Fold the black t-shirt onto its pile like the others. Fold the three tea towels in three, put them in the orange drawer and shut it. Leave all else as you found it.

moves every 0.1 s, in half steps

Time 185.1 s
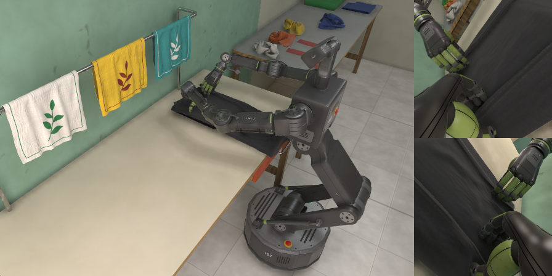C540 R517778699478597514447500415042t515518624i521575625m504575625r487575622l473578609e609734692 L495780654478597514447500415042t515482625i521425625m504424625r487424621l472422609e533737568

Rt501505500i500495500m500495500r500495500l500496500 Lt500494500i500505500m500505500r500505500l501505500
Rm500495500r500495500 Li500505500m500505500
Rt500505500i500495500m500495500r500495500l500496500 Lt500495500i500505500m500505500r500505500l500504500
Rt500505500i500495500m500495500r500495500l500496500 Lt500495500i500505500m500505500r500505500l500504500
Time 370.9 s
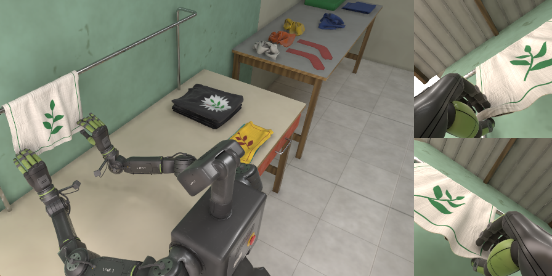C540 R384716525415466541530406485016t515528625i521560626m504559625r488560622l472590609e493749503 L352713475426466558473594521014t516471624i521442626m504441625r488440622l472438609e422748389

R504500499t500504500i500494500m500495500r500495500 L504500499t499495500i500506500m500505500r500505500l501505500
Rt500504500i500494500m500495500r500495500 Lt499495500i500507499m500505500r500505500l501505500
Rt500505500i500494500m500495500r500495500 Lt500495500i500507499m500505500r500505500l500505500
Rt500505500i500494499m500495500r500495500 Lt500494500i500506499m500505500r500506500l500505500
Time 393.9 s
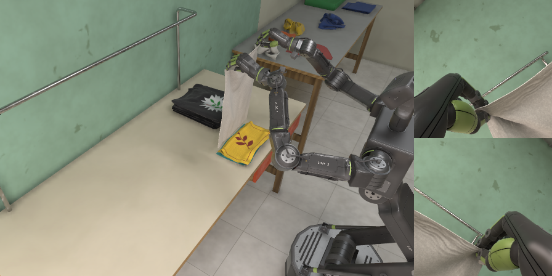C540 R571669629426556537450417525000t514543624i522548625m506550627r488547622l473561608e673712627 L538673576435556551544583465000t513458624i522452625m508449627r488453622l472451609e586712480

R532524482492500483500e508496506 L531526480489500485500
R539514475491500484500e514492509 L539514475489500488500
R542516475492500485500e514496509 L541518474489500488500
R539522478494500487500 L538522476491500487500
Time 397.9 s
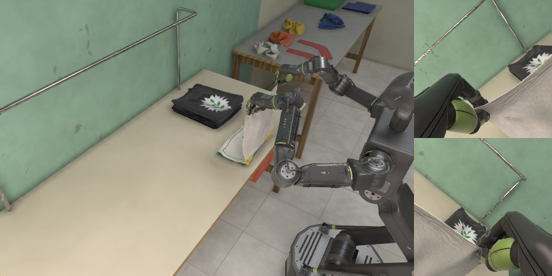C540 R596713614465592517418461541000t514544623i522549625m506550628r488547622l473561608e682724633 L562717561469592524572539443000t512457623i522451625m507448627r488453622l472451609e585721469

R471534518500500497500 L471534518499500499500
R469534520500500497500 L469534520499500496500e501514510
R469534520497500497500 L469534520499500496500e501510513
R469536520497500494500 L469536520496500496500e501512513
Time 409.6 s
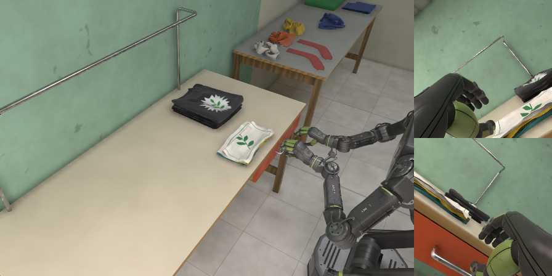C540 R638792605439569538441428537040t515520624i521574625m504574625r487575622l472576610e752780611 L605762549434554552543584466029t515475624i521432626m504432625r488432621l472429609e640767440

R484552506499500496500e488508490
R485534508e489502497
R491516505
hold
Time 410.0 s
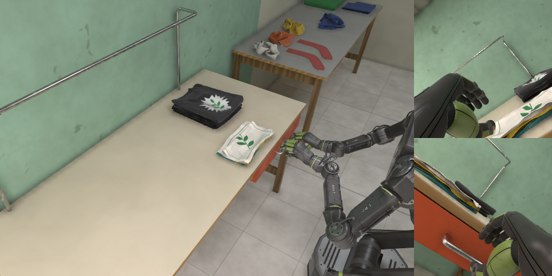C540 R634801606440571538440429537040t515520624i521574625m504574625r487575622l472576610e749782609 L605762549434554552543584466029t515475624i521432626m504432625r488432621l472429609e640767440

hold
hold
R491512508
R478528515
R472532517
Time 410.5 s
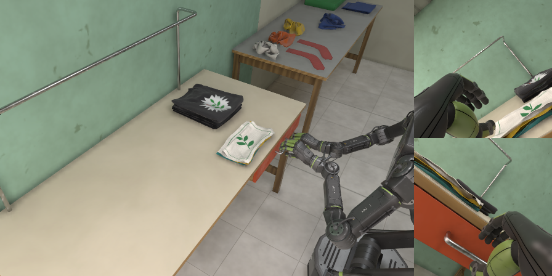C540 R632805608440571538440429537040t515520624i521574625m504574625r487575622l472576610e748782608 L605762549434554552543584466029t515475624i521432626m504432625r488432621l472429609e640767440

R472532517
R475532517
R478528515
R487516509
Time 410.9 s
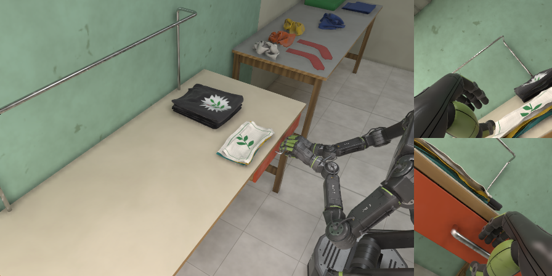C540 R626812612440571538440429537040t515520624i521574625m504574625r487575622l472576610e743783605 L605762549434554552543584466029t515475624i521432626m504432625r488432621l472429609e640767440

R496504501
hold
hold
Rt500505500i500496500m500495500r500495500l500496500
hold
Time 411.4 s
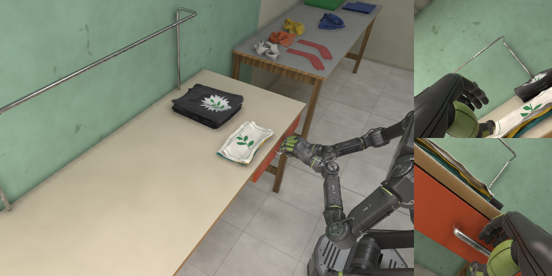C540 R625813612440571538440429537038t515521624i521574625m504573625r487574622l472576610e742784605 L605762549434554552543584466029t515475624i521432626m504432625r488432621l472429609e640767440

Rm500495500r500495500l500496500
Rt500503500i500496500m500495500r500495500l500495500
Rt500503500m500495500r500495500l500495500
Ri500497500m500495500r500495500l501495500
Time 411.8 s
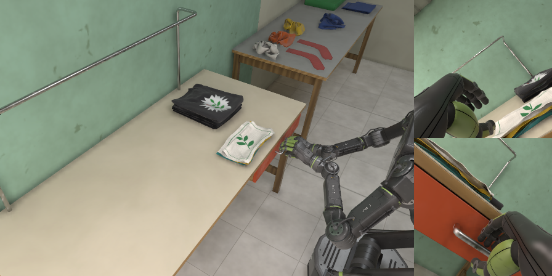C540 R625813612440571538440429537027t516526624i521568625m504566625r487567622l472569610e742784605 L605762549434554552543584466029t515475624i521432626m504432625r488432621l472429609e640767440

Rt499503500i500497500m500495500r500495500l501494500
Rt499503500i500497500m500495500r500495500l500494500
Rt500503500i500496500m500501500r500495500l500494500
Rt500504500m500501499r500500499l500494500
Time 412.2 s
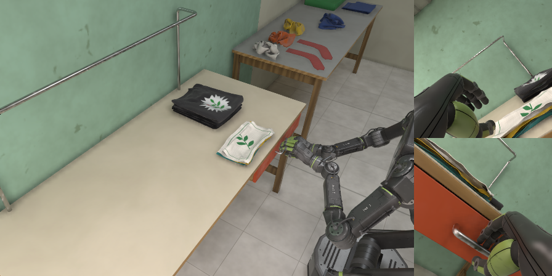C540 R625812612440571538440429537020t515529624i521565625m504563626r487562622l472562610e742784605 L605762549434554552543584466029t515475624i521432626m504432625r488432621l472429609e640767440

Ri500496500r500501499l500494500
R503500500t500504500i500496500l500494500
Rt500504500i500501500m500501500l500494500
Rt500504500
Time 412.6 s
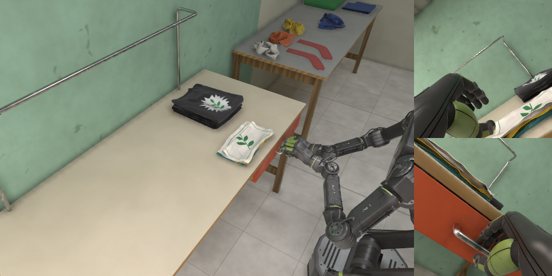C540 R625813612440571538440429537016t515533624i521563626m504565625r487564621l472555610e742784605 L605762549434554552543584466029t515475624i521432626m504432625r488432621l472429609e640767440

Rt500504501
Rt500504500
Rt500504500
Rt500505499
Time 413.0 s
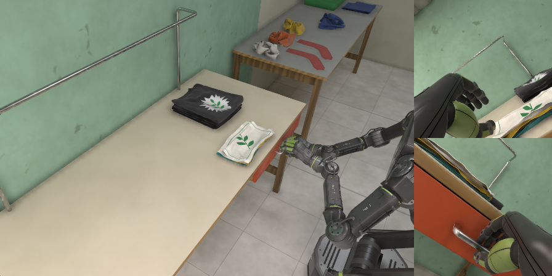C540 R625813612440571538440429537012t515539624i521565625m504565625r487564621l472553610e742784605 L605762549434554552543584466029t515475624i521432626m504432625r488432621l472429609e640767440

Rt500504500
Rt500501500m500501500r501500500l500502500
Rt501512495i500493498m500497499r500499500l500510500
Rt503526488i500486496m500493498r500497499
Rt505534480i499481493m500490496r500495498
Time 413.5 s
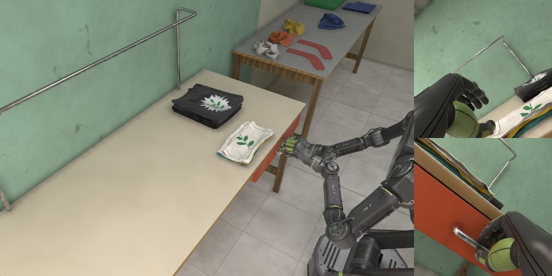C540 R625813612440571538440429537007t515542624i521563625m504564625r487564621l472561610e742784605 L605762549434554552543584466029t515475624i521432626m504432625r488432621l472429609e640767440

Rt504532482
Rt504532482i499481493l500500499
Rm501491497
Rl500499500
hold
hold
R500494500
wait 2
R504494499
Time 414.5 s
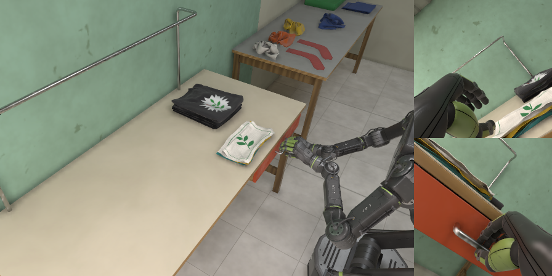C540 R625813612440571538440430537006t515542623i520563625m504563625r487564621l472561609e742784605 L605762549434554552543584466029t515475624i521432626m504432625r488432621l472429609e640767440

R507494496
R512496492
R517496489
R523496484e515500505
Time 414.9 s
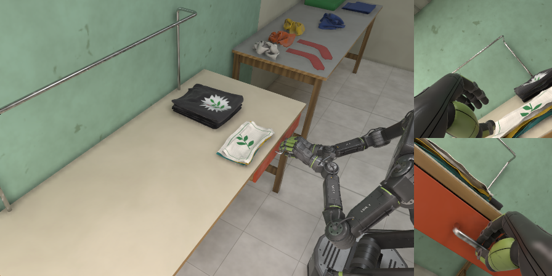C540 R626812611440570538440429537000t515549621i520563625m504564625r487562620l472561609e743784605 L605762549434554552543584466029t515475624i521432626m504432625r488432621l472429609e640767439

R529498482t504529484i500479492m500489495e518500505
R528508486t504515491i500486494m500493497r500499500e518504499
R525502486r500500501l500499500e518504499
R528500483t500487506i499499501m500499502r500499502l500495500
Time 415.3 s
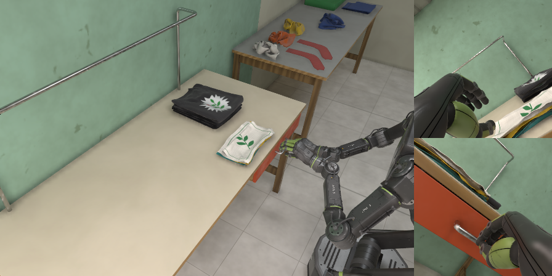C540 R632812607440571538440429537000t515556618i522560624m504559623r488560620l472561609e748784605 L605762549434554552543584466029t515475624i521432626m504432625r488432621l472429609e640767440

R532500479r500498502l500494500
R535498479t500489506i499498501m500498502r500497501l501494500
R536498478i500495500m500496501r500495500l501496500
R536498478i500495500m500495500r500494500
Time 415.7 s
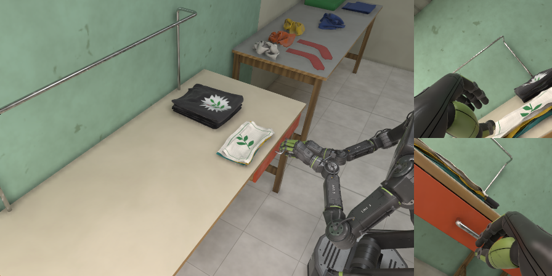C540 R640812603440571538440429537000t515544625i521557626m504556626r488556622l473554609e754785605 L605762549434554552543584466029t515475624i521432626m504432625r488432621l472429609e640767440

R525500486i500494500m500494500r500495500
Ri500494500r500496500
R501498499t501510496i499494498m500497499
Rt502522490i499488495m500495497
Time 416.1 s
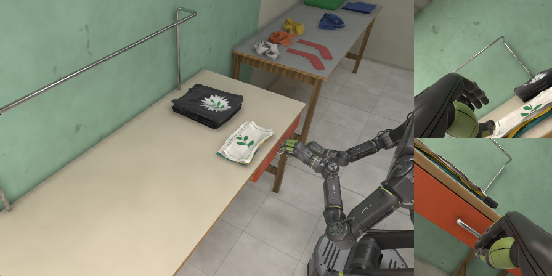C540 R642813601440571538440429537000t515544624i521553626m504551625r488551622l473553609e756785604 L605762549434554552543584466029t515475624i521432626m504432625r488432621l472429609e640767440

Rt501514495i499493497m500497498
Rt501505498i500496499
Rt506506498i500505501m500501500r500501500
Rt529519490i502534502m500517506r499510503l498503500
Rt542531479i505568489m498563503r495543505l491519502
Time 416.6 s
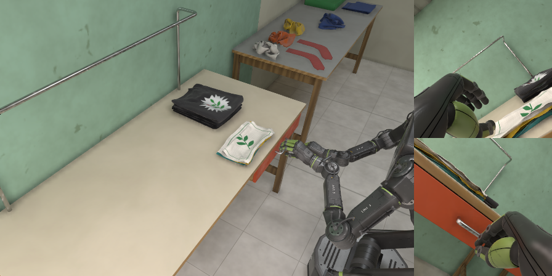C540 R642813601440571538440429537000t523550622i522564628m504555626r487553622l472554609e756785604 L605762549434554552543584466029t515475624i521432626m504432625r488432621l472429609e640767440

Rt539539467i505575474m500590484r495572492l485542496
Rt517540461i503552473m501575476r497574477l488557482
Rt501530469r499552472l495547477
Rt497515483i500508492r501517488l498524484
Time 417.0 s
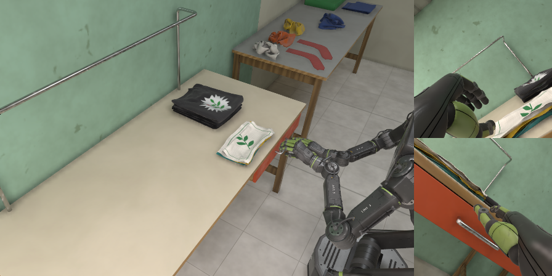C540 R642813601440571538440429537030t562597580i527638603m504646610r483635607l458611597e756785604 L605762549434554552543584466029t515475624i521432626m504432625r488432621l472429609e640767440

Rt495506495i499498501m501503496r500504497l501508493
Rt500500499i498478511m500487507r501492506
Rt503497503i497456510m500461512r502473511l504489506
Rt506494504i498455502m500448505r503452507l507468509
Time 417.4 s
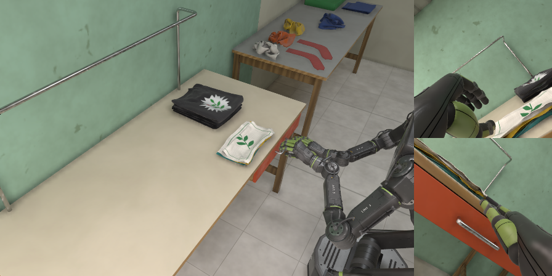C540 R642813601440571538440429537008t560601576i525616612m504632616r484629610l459616592e756785604 L605762549434554552543584466029t515475624i521432626m504432625r488432621l472429609e640767440

Rt503496503i499466493m501456495r503451496l508459503
Rt501498502i499483494m501475493r502470492l506467496
Rt501498501i499491497l503483494
Rm500495498r500496498
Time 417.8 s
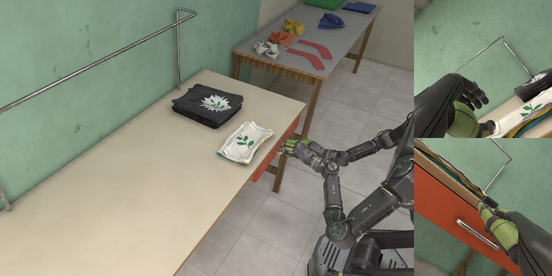C540 R642813601440571538440429537000t563597579i523582606m505587612r487581607l468573594e756785604 L605762549434554552543584466029t515475624i521432626m504432625r488432621l472429609e640767440

R500498500l501496497
R481500509500496500500
R458504519499490501500
R447504524499486501500
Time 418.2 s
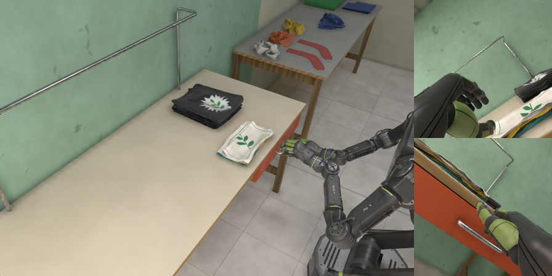C540 R637813603439571535439429535000t564596580i523580605m505584611r487579606l469569591e753785605 L605762549434554552543584466029t515475624i521432626m504432625r488432621l472429609e640767440

R445506523500486500500
R452506522500490500500
R461508519500494500500e467492506
R472510514501496501500
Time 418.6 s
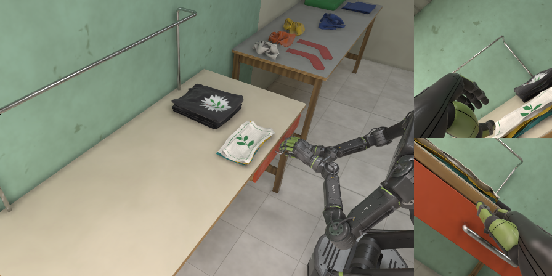C540 R626815608437571530436430531000t564596580i523580605m505584611r487579606l469569591e745783607 L605762549434554552543584466029t515475624i521432626m504432625r488432621l472429609e640767440

R481514512
R490520507
R497522503
R503526497500502500500
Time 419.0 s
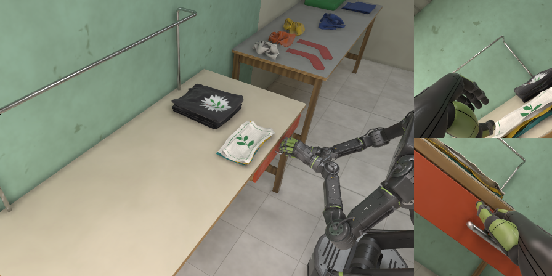C540 R623819610435570531436429529000t564596580i523580605m505584611r487579606l469569590e742784605 L605762549434554552543584466029t515475624i521432626m504432625r488432621l472429609e640767440

R507532496497504500500l500499501
R507532496l500498502
R507530496l499498502
Ri501498499l500496502
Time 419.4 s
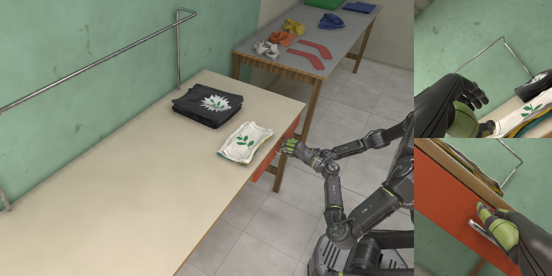C540 R623820610436569533438427529000t564596580i523583605m505584611r486580606l468574590e742785603 L606761549434554552542584466029t515475624i521432626m504432625r488432621l472429609e640767440

Ri501497499r500498499
Ri501496499r501497499l500494502
R504520499i500495499l500493502
R504510499493496498500i500494499r501496499l500492502
R504500499493496498500l500492501
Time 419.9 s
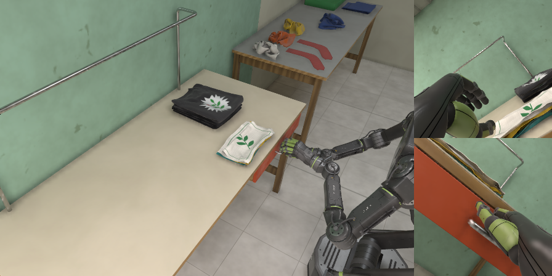C540 R623819610436569533437428529000t564596580i523582605m505584611r487579606l468572591e742785604 L606762549434554552542584466029t515475624i521432626m504432625r488432621l472429609e640767440

R504494499i500495499r500497499l501491500
R506494497494498500500
R504496499l500499500
R504498499i500498500l500504500
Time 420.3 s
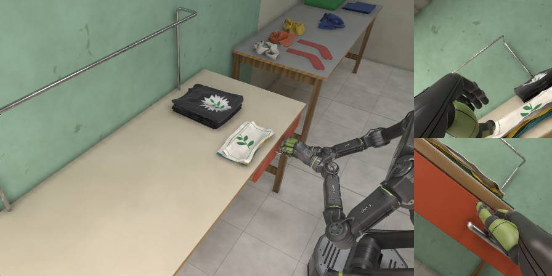C540 R624818609436571530436429530000t564596580i523579604m505584611r487577605l469564592e743784605 L605762549434554552543584466029t515475624i521432626m504432625r488432621l472429609e640767440

hold
Rr499500499l499499501
Rl500495503
Rl501495503
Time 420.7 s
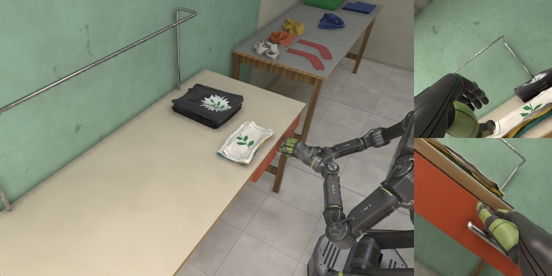C540 R624818609436571530436429530000t564596580i523579605m505584611r486578605l468565593e743784605 L605762549434554552543584466029t515475624i521432626m504432625r488432621l472429609e640767440

Rr500499500l502495502
Rl503495502
Rl502495502
Rl502495502
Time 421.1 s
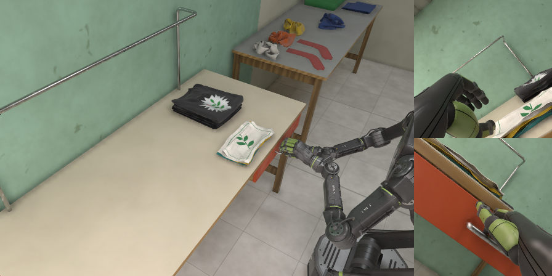C540 R624818609436571530436429530000t564596580i523579605m505584611r486577605l471559596e743784605 L605762549434554552543584466029t515475624i521432626m504432625r488432621l472429609e640767440

Rl501495502
Rl500495501
Rl499498502
Rl498504503
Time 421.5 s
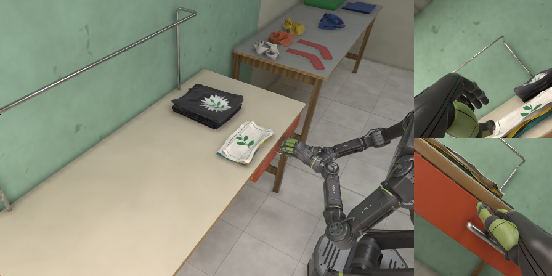C540 R624818609436571530436429530000t564596580i523579605m505584611r486577605l471553598e743784605 L605762549434554552543584466029t515475624i521432626m504432625r488432621l472429609e640767440

Rl499507504
Rl498511504
Rl499511504
R499494501504500510500l499511503e499502496
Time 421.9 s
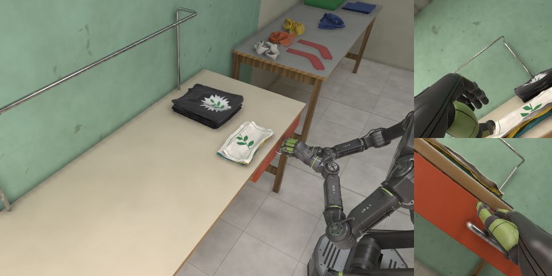C540 R624818609436571530436429531000t564596580i523581605m505584611r486578605l471556600e744784605 L605762549434554552543584466029t515475624i521432626m504432625r488432621l472429609e640767440

R497488503512502522500l499512503
R493482504516504529500
R490482507517506533500l499512503
R488488508517506533500l498509502
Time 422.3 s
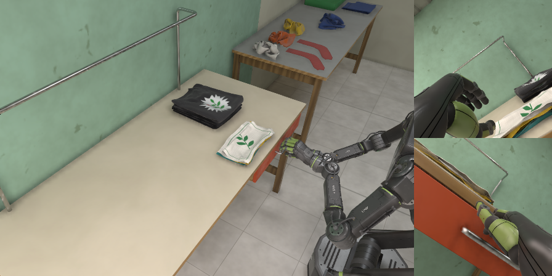C540 R623815610425553540453415525000t564596580i523577604m505584611r486577605l470567603e742787600 L605762549434554552543584466029t515475624i521432626m504432625r488432621l472429609e640767440

R490492504518504532500l499501502
R494492500512502522500l500498502
hold
R503496500501500501500l500500502
